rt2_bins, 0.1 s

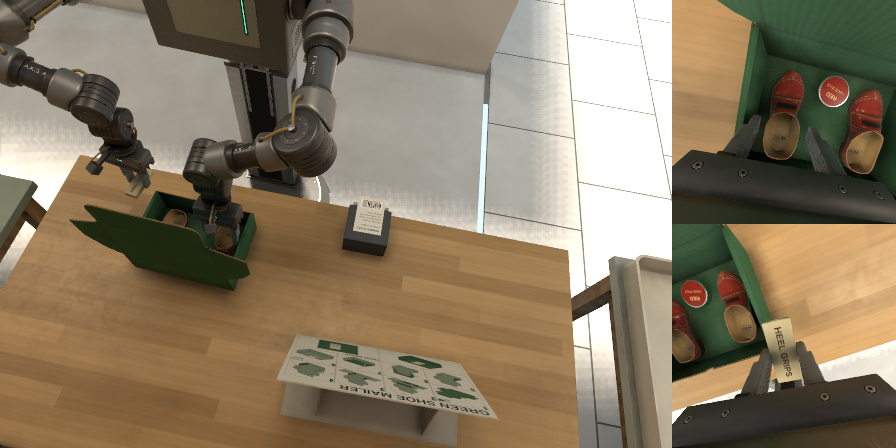R 438 -150 151, 8 -1 -100, -10 -99 1, 34. L 509 92 88, 21 -1 -98, 0 -100 1, 64. Base. Camera 953 451 1144, -46 -6 -88, -23 97 5

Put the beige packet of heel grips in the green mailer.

0 134 145 126 129 128 131 181 127 133 140 125 129 133 117 128 128 128
